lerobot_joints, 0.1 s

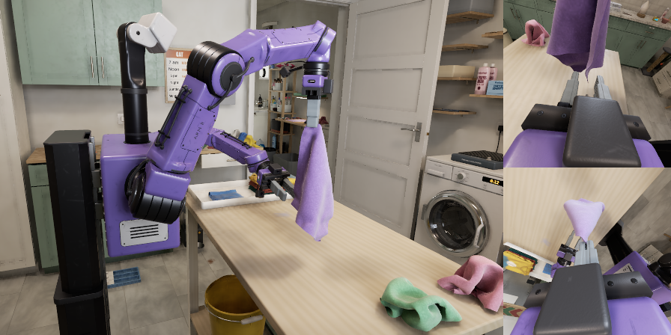R joints 161 9 30 68 25 -124 109, 491 -158 1252, 0 0 -100, -68 -74 0, 2. L joints 103 41 71 111 -8 -18 -72, 479 -72 1022, 11 -95 -29, -99 -11 -1, 32. Torso joints 697. Base. Camera -8 -959 1357, 37 90 -24, 93 -37 2
{"right_j1.pos": 161.0, "right_j2.pos": 9.4, "right_j3.pos": 29.9, "right_j4.pos": 67.5, "right_j5.pos": 25.4, "right_j6.pos": -123.6, "right_j7.pos": 109.0, "right_grip.pos": 2, "left_j1.pos": 102.5, "left_j2.pos": 41.3, "left_j3.pos": 71.5, "left_j4.pos": 110.9, "left_j5.pos": -7.8, "left_j6.pos": -18.3, "left_j7.pos": -72.4, "left_grip.pos": 34, "t1.pos": 697.4, "forward.pos": 0.0, "left.pos": 0.0, "turn_left.pos": 0.0}

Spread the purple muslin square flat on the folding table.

{"right_j1.pos": 161.0, "right_j2.pos": 9.4, "right_j3.pos": 29.9, "right_j4.pos": 67.5, "right_j5.pos": 25.5, "right_j6.pos": -123.6, "right_j7.pos": 109.0, "right_grip.pos": 0, "left_j1.pos": 100.8, "left_j2.pos": 36.3, "left_j3.pos": 72.1, "left_j4.pos": 108.2, "left_j5.pos": -8.5, "left_j6.pos": -15.0, "left_j7.pos": -73.3, "left_grip.pos": 34, "t1.pos": 697.4, "forward.pos": 0.0, "left.pos": 0.0, "turn_left.pos": 0.0}
